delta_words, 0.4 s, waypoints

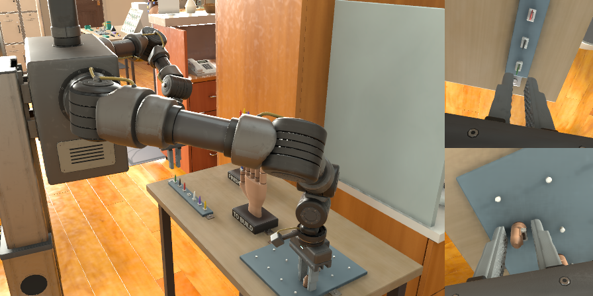R 205 723 866, 0 100 0, -39 0 92, 30. L -177 663 1425, 0 100 0, -86 0 -51, 15. Base. Camera 749, 0 39 92, 100 1 0

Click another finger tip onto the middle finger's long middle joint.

R up 1 tipaway 0 close 28 L right 0 B500500500
